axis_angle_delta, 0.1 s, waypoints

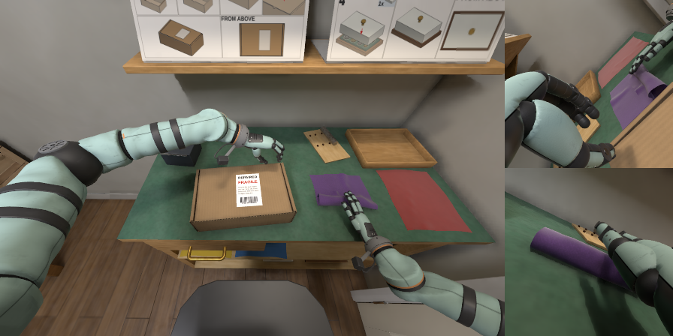R 368 -297 -9, 51 32 -80, 86 -20 47, 25, tips 47 87 63, 22 120 81, 3 128 85. L 495 -62 144, 2 -39 -92, -3 92 -39, 29, tips 12 -19 104, 18 -60 105, 3 -60 105. Base. Head 0 43. Camera 153 -1 538, 62 0 -79, 0 -100 0

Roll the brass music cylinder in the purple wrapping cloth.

right position: 0.0 0.1 -0.6; gripper: 2.4; thumb: 0.1 0.0 0.0; index: 0.0 0.0 0.0
left position: 0.0 0.1 0.0; rotation: -0.23 0.18 0.96 0.9; gripper: 2.9; thumb: 0.0 -0.1 0.0; index: 0.0 0.1 0.0; middle: 0.0 0.0 0.0
base: 0.0 0.0 0.0
head: -0.1 0.0
